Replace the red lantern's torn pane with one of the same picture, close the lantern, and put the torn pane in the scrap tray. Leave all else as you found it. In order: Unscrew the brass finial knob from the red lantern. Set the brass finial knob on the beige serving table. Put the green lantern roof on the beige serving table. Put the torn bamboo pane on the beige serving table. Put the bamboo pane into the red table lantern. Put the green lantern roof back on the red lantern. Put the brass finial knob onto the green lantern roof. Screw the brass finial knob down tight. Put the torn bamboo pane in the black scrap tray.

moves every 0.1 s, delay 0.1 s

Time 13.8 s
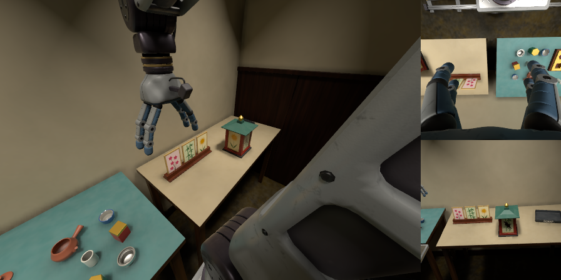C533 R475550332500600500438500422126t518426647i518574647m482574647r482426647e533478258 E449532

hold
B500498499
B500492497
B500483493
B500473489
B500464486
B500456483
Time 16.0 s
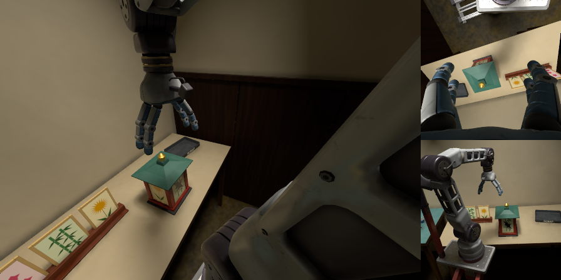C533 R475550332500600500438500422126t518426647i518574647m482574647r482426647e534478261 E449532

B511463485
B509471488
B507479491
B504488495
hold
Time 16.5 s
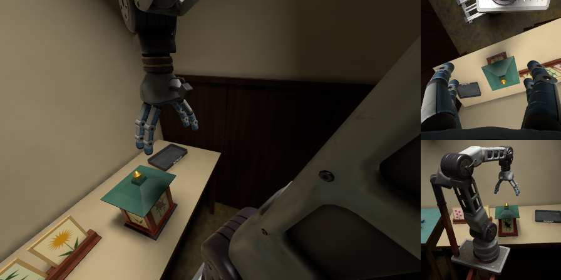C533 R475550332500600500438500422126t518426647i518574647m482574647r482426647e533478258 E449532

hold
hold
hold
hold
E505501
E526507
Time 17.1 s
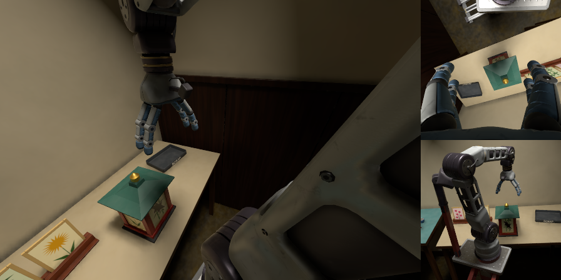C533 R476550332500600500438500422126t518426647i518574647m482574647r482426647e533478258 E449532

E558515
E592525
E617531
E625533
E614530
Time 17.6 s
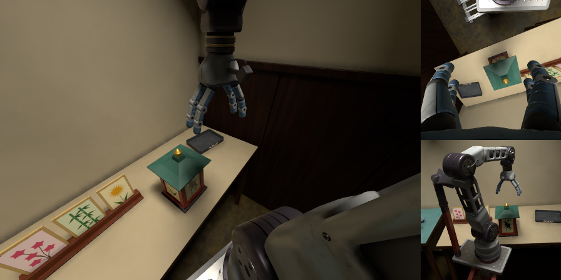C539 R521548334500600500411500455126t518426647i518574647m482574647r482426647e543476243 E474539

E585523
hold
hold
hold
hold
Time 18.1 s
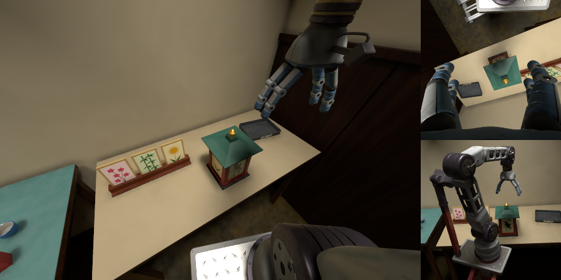C544 R551546325500600500402500483126t518426647i518574647m482574647r482426647e545474231 E490543

hold
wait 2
R499485501500511500500t500503500i500497500m500497500r500503500
R497470504500524500500t500506500i500494500m500494500r500506500
R493460509500538500500t500509500i500491500m500491500r500509500
R489461516500546500500t500511500i500490500m500490500r500510500
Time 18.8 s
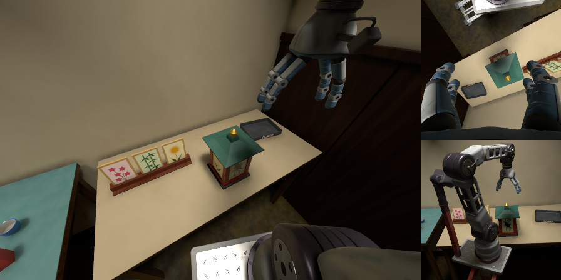C544 R551540326500600500400500498125t518429647i518571647m482571647r482429647e545474231 E491543

R485465521500551500500t500509500i500489500m500489500r500511500
R483473525500553500500t500507500i500489500m500489500r500511500
R481483527500553501500t500505500i500489500m500489500r500511500
R480492529500553501500t500505500i500489500m500489500r500511500
R480501528500553501500t500506500i500489500m500489500r500511500
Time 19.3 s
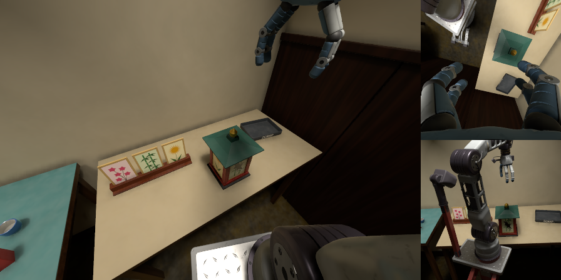C544 R542524338500600500441500581094t518443647i518553647m482553647r482447647e547472245 E491543

R482509527500553500500t500507500i500489500m500489500r500511500
R484515524500553500500t500508500i500489500m500489500r500511500
R485520522500553500500t500509500i500489500m500489500r500511500
R486523519501553500500t500509500i500488500m500488500r500512500
R488525516501553500500t500509500i500488500m500488500r500512500
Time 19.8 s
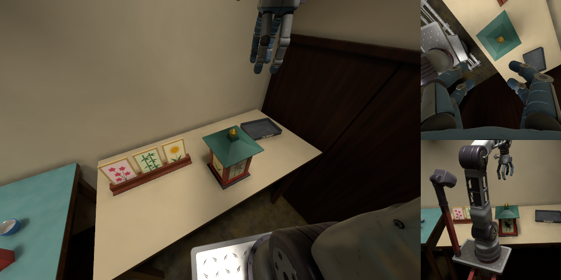C544 R533530350500600499529501596066t518455647i518537647m482537647r482463647e546471258 E491543

R490527514501553500500t500509500i500494500m500494500r500506500
R492529512500553501500t500509500i500495500m500495500r500505500
R492531511500553501500t500510500i500496500m500496500r500504500
R493532509500553500500t500504499i500498499m500498499r500502499
R494533508500553500500t500508498i500486496m500486496r500514496
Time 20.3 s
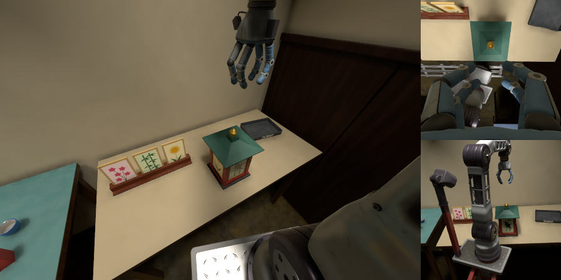C544 R528545357500600499594500535042t518469647i518527647m482527647r482473647e545472265 E491543

R495534507501553500500t500502500i500499500m500499500r500501500
R496536506501554500500t500504501
R496539506500553500500t500508499i500492498m500492498r500508498
R497543505500553500500t500502500i500503500m500503500r500497500
R498546504500551500500
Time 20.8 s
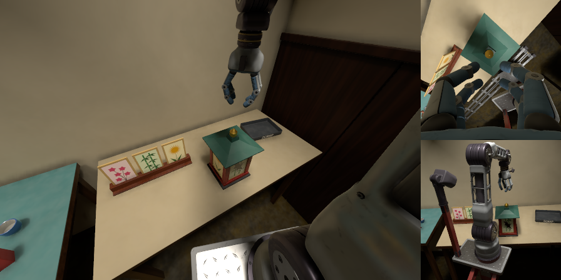C544 R526564360500600499584500446027t518477646i518520645m482520645r482480645e543473273 E491543

R499545502500546500500
R499540501500537500500
R499525500501522500500
hold
hold
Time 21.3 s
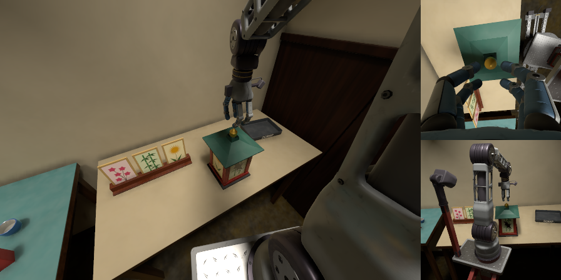C544 R526581361500600500539500408034t518475646i518525646m482525646r482475646e542474279 E491543

R500500500
hold
hold
R500511501t500503500i500498500m500498500r500502500
R501522501499500500500t500505500i500496500m500496500r500504500
R501529501
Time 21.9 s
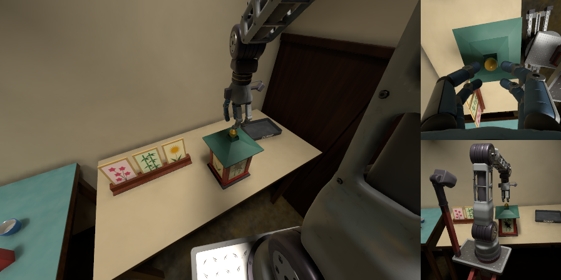C544 R526586361500600500538500407031t518477646i518524646m482524646r482476646e541475281 E491543

R500527500t500505500i500496500m500496500r500504500
R500524500t500505500i500496500m500496500r500504500
R500520500t500505500i500496500m500496500r500504500
R500512500t500505500i500496500m500496500r500504500
Rt500505500i500496500m500496500r500504500
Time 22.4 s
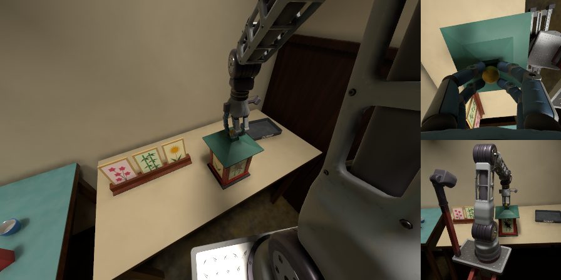C544 R526597361500600499538499407018t518485646i518518646m482518646r482482646e540476288 E491543

Rt500505500i500496500m500496500r500504500
Rt500505500i500496500m500496500r500504500
Rt500505500i500496500m500496500r500504500
Rt500505500i500496500m500496500r500504500
Rt500505499i500496500m500496500r500499500
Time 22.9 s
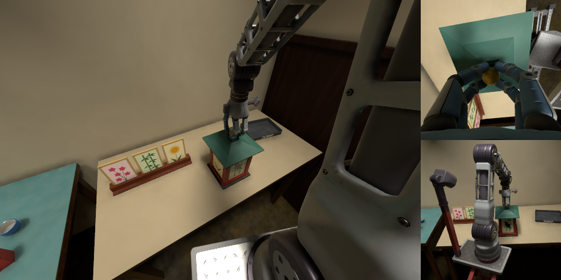C544 R526597361500600500538500407006t519491647i518513646m482514647r482486647e540476288 E491543

Rt500505499i500496500m500495500
Ri500495500m500495500
R500500500500488500500i500495500m500494500
R500500500500465500500t500504499i500494499m500493499
R500500500500447500500i500494499m500493499
R500500500500440500500t499505498i500493497m500492497r500506498
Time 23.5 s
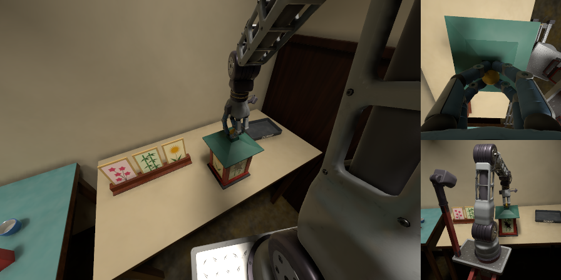C544 R526597361500600499571499430000t519493647i518509647m482510648r482484646e540476288 E491543

R500500500501439500500t499512494i500484492m500483492r500516494
R500501500501439500500t499518490i500476486m500475486r500524489
R500500500500440500500t499518490i500475486m500475485r500523489
R499499501500440500500m500477486r500520490
R499499500500439500500
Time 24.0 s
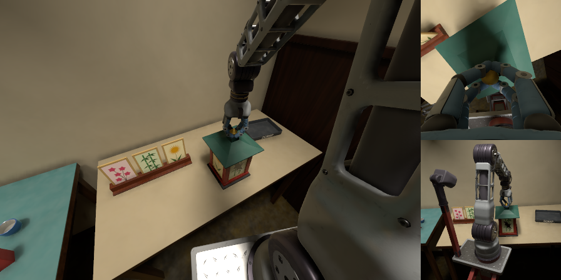C544 R526597361500600500596500527000t520497645i518506645m482506646r482490645e540476288 E491543

R500499500500439500500m500478487
R500499500500439500500
R500499500500439501500
R500499499500439501500
R500499499500439500500
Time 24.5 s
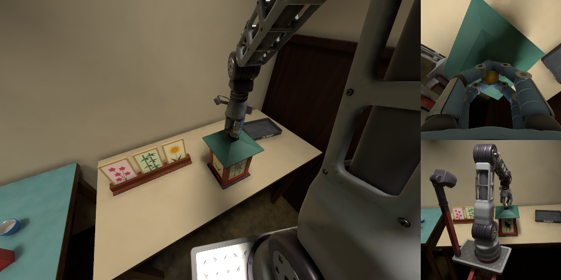C544 R526597361500600500524500597000t520498645i518506645m482506646r482490645e540476287 E491543

R500499499500439500500
R500499499499439500500
R501499499499440500500
R501499499500440500500
R501499499500439500500
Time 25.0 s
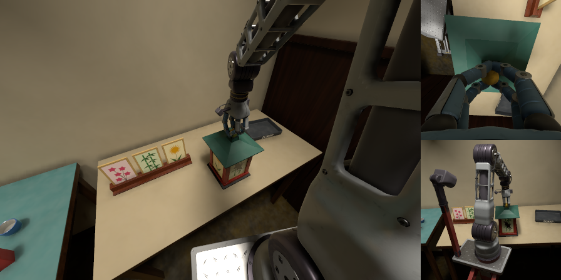C544 R525597361500600500428500569000t520498645i518506645m482506646r482491644e540476287 E491543

R501499499500439500500
R501499500500439500500
R502499500500439500500
R502499500500439499500
R502499501500439499500
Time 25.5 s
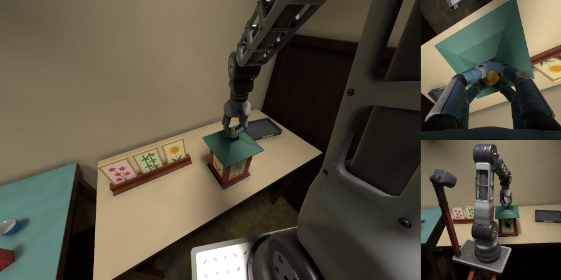C544 R525597361500600500404500471000t520498645i518506645m482506646r482491644e540476287 E491543

R501499501500439499500
R501498501500439500500
R501499501500440500500t498511494i500481489m500481489r500516492
R501499501500440500500t499499498i500494496m500494496r500505497
R501498502501454500500t499485501i500510500m500510500r500493501
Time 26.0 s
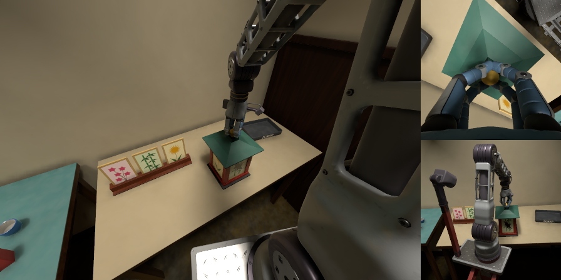C544 R525597361500600499468499405000t520498645i518506646m482506646r482491644e540476287 E491543

R501499502501480500500t499481502i500515501m500515501r500488502
R501499501500512500500t498480502i500517501m500516501r500487502
R501499500500540499500t498489501i500514501m500514501r500490502
R500499500500558500500t499497500i500505500m500507500r500496500
R500500500500564500500t500502500i500500501m500501500r500500501
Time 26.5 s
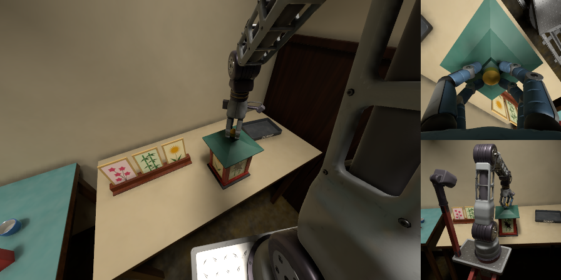C544 R526596361500600500453500412032t518476647i518524646m482524646r482477647e540476287 E491543

R500500500500565500500i500497500m500497500r500501500
R500500500500564500500
R500500500500564500500
R500501500500565500500
R500500500500565500500
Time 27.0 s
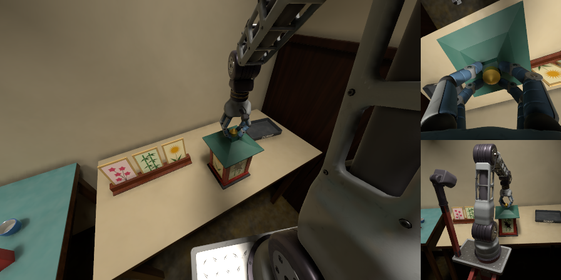C544 R526597361500600500400500493027t519479646i518522646m482522646r482478647e540476287 E491543

R500500500500565500500
R500500500500564500500
R500500500500564500500
R500500500500565500500
R500500500500565500500
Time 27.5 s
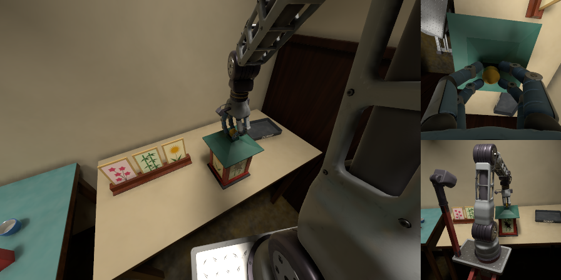C544 R526597361500600500461500592027t519479646i518522646m482521646r482478647e540476287 E491543

R500500500500565500500
R500500500500564500500
R500500500500564500500
R500500500500565500500
R500500500501565500500
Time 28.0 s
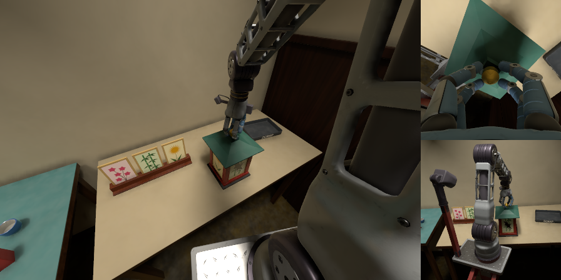C544 R526597361500600499566500575027t519479646i518522646m482521646r482478647e540476288 E491543

R500500500501565500500
R500500500500564500500
R500500500500564500500
R500500500500565500500t500503500i500497500m500497500r500504500
R500500499500565500500t500505500i500495500m500495500r500505500
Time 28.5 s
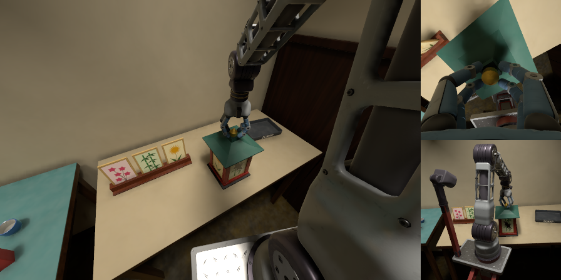C544 R526597361500600500596500473026t519479646i518521646m482521646r482479647e540476287 E491543

R500500500500565500500r500505500
R500500500500564500500t500505500i500495500m500495500r500505500
R500500500500551500500t500505500i500495500m500495500r500505500
R500500500500527500500t500505500m500495500r500505500
Rt500505500i500495500m500495500r500505500
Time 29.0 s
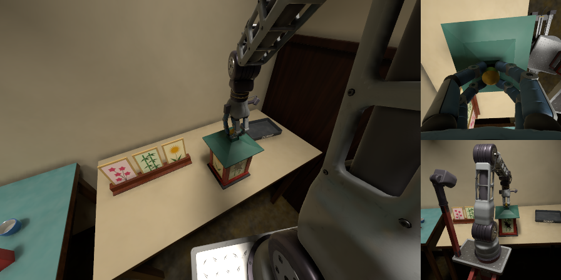C544 R526597361500600500540500408012t519486646i518515646m482514647r482485647e540476287 E491543

R500500500500501500500t500505500i500495500m500495500r500500499
R500500500t500505500i500495500m500500499r500499500
Rt500503499i500495498m500494498r500507498
R500500500500496500500t500508496i500488494m500487494r500516494
R500500500500476500500t500510494i500485492m500483492r500519492
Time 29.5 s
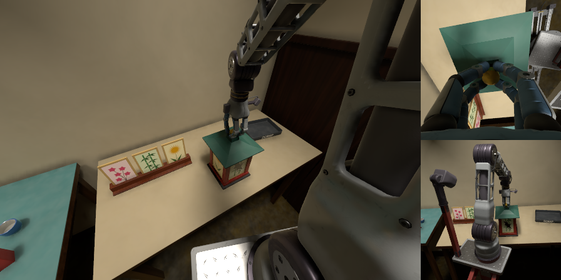C544 R526597361500600500539500408004t519491647i518511646m482512646r482488647e540476287 E491543

R500500500500455500500t500508496i500487494m500485494r500517493
R500499500500442500500i500490496m500486494
R500499500500440500500t499505497i500493497m500488495r500516493
R500499500500439500500t499506497i500491496m500488495
R500499500500439500500t499508497i500487495m500486494r500516493
